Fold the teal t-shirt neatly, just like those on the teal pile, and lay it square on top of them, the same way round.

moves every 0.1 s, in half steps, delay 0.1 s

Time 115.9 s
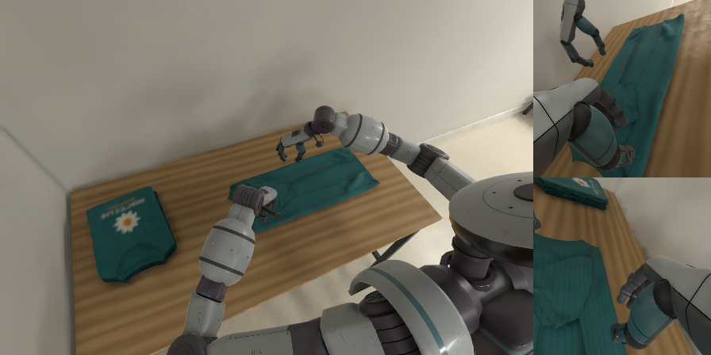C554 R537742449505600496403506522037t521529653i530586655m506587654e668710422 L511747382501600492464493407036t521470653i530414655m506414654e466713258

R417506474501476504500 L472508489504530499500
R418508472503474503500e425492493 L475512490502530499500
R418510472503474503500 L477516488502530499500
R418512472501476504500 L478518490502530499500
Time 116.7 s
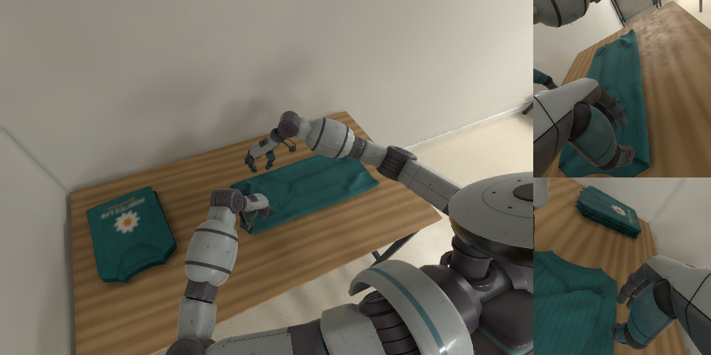C554 R502747437502600499401502484037t521529653i530586655m506587654e635708417 L501753378500600497426498433036t521470653i530414655m506414654e465711255

R435528474500478503500 L492522497502526499500
R445530476503480503500 L493522498503524500500
R455530478503484503500e451492479 L496518498503522500500
R463530482501486502500e460484484 L499516498500518500500
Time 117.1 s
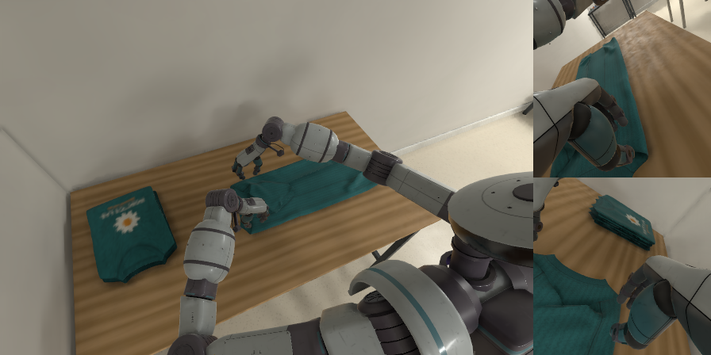C554 R489753432501600499405500469037t521529653i530586655m506587654e620707411 L499758378500600499415500448036t521470653i530414655m506414654e466714257

R471528485501488502500e469480492 L500514500500514500500
R480526488501490502500e478480495 L497514500500512500500
R488520492501492502500e486484499 L497510500500510500500
R493514495500494503500e490490501 L500504500500508500500
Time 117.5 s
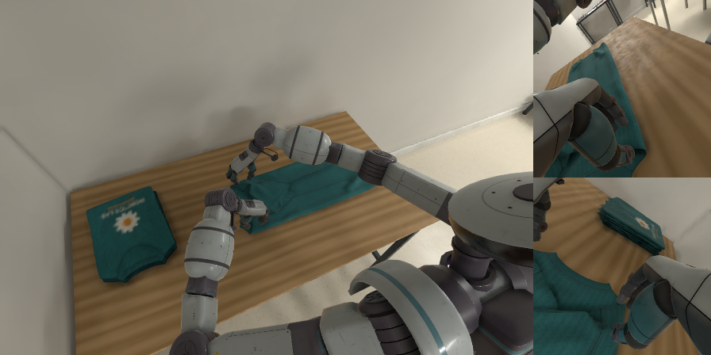C554 R483758429500600500408500461037t521529653i530586655m506587654e613704409 L499761377500600500410500457036t521470653i530414655m506414654e467716259

R497510497 L502504499500504500500
hold
R499500498500500500500 L500500500
hold
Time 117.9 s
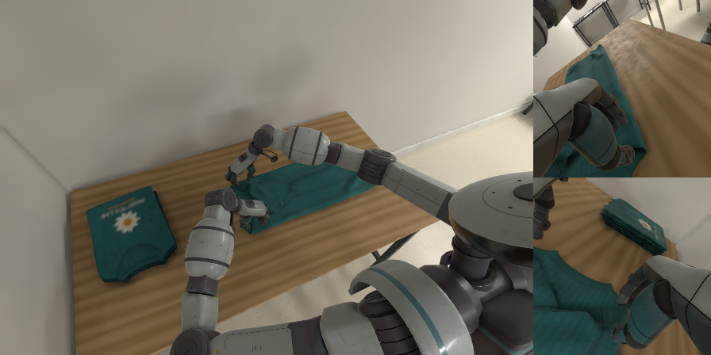C554 R483760429499600500409499459037t521529653i530586655m506587654e612703409 L499762377500600500409500459036t521470653i530414655m506414654e467716260

hold
R500502500 L500502500
R497506500e497490503 L500504500
R496512498e495486504 L500506500
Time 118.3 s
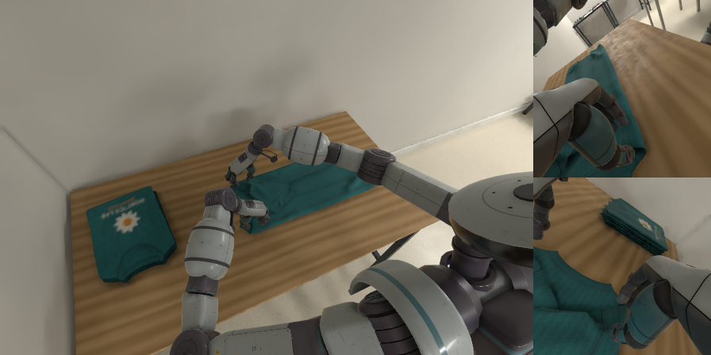C554 R482760429499600500409499459037t521529653i530586655m506587654e611702408 L499762377500600500409500459036t521470653i530414655m506414654e467716260

R493514498502500499500e492486499 L500506500
R493516495e490492498 L500508500
R490514498502500499500e485490495 L500508500
R489512496e483490496 L501510502
